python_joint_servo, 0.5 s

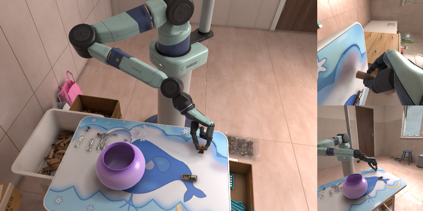R joints 14 101 68 125 -151 27 -16, 225 432 47, 47 59 -66, -77 63 1, 4, tips 15 33 124, 15 60 125, 7 44 63, -10 41 57, -21 41 51. Camera 649 739 802, -40 -54 -74, -81 59 1
arm.servo_j([0.245, 1.766, 1.183, 2.183, -2.629, 0.475, -0.284])
arm.gripper.move(0.004)
arm.move_thumb(0.015, 0.033, 0.124)
arm.move_index(0.015, 0.060, 0.125)
arm.move_middle(0.007, 0.044, 0.063)
arm.move_ring(-0.010, 0.041, 0.057)
arm.move_little(-0.021, 0.041, 0.051)

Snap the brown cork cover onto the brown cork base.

arm.servo_j([0.073, 1.695, 1.399, 2.049, -2.197, 0.848, 0.109])
arm.gripper.move(0.000)
arm.move_thumb(0.016, 0.043, 0.121)
arm.move_index(0.017, 0.052, 0.123)
arm.move_middle(0.007, 0.045, 0.062)
arm.move_ring(-0.010, 0.042, 0.056)
